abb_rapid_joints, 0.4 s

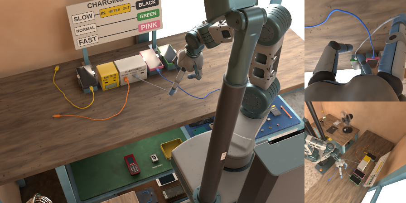R joints 55 -87 -2 133 13 34 -14, 472 -21 100, 31 -3 -95, 77 59 23, 26, tips 0 -22 157, 118 0 143, 0 23 158, -124 0 138. Torso joints 583. Base. Camera -489 534 1123, 62 -26 -74, -38 -92 0
MoveAbsJ [55.4,-86.7,-1.8,132.7,13.1,33.9,-13.7], vmax, fine, tool0;
g_MoveTo 26.1;
Set_thumb [0.0,-22.5,157.3];
Set_index [118.3,0.0,143.2];
Set_middle [0.0,22.7,157.8];
Set_ring [-123.9,0.0,138.2];
Set_torso [583.3];
Set_base [0.0,0.0,0.0];

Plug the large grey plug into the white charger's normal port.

MoveAbsJ [65.1,-76.5,-4.2,134.3,4.5,43.6,-1.8], vmax, fine, tool0;
g_MoveTo 26.3;
Set_thumb [0.0,-22.1,157.3];
Set_index [124.8,0.0,137.3];
Set_middle [0.0,22.5,157.8];
Set_ring [-123.7,0.0,138.7];
Set_base [-0.1,0.0,0.0];
